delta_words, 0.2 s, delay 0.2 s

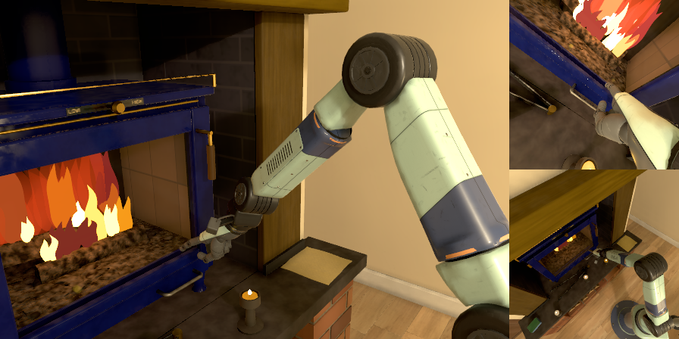R -99 516 864, 0 100 0, -78 0 63, 0, tips 26 84 87, 26 148 91, 5 40 64, -9 37 58, -21 38 55. Camera 1332, 0 30 95, 100 1 0

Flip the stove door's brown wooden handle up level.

R right 50 up 62 away 64 tipaway 6 tipleft 8t501500500i501496505m500500500r500500500l500500500
